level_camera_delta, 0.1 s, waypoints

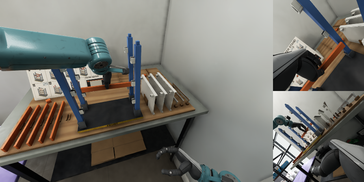R 96 471 165, -98 -2 -21, -21 2 98, 37, tips 16 21 124, 21 73 125, 4 73 125. L -138 301 424, -14 99 4, 16 6 -99, 2, tips 18 -40 122, 23 -57 123, 5 -57 122. Base. Head -16 38. Camera 1279, 0 61 79, 100 0 0

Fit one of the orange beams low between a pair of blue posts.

R500501500500500500500t500501500i501499500m500500500 L490504509500503500498t502479490i498511495m500509495 B500500500 E502501
